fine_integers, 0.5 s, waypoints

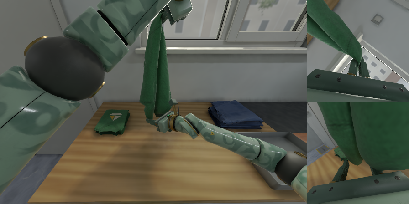R 581 1 157, 65 67 -37, 72 -70 -1, 55. L 632 -30 564, 91 22 -35, 23 44 87, 7. Base. Head 0 32. Camera 176 0 505, 85 0 -53, 0 -100 0
58086,121,15724,-21108,-8795,-14233,5512,63218,-3002,56431,9366,18270,9277,657,0,0,0,-5,5584

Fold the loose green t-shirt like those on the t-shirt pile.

58490,512,15759,-21106,-8794,-14233,4512,63205,-3006,56447,9360,18268,9282,702,-1,-4,-1,-2,5582
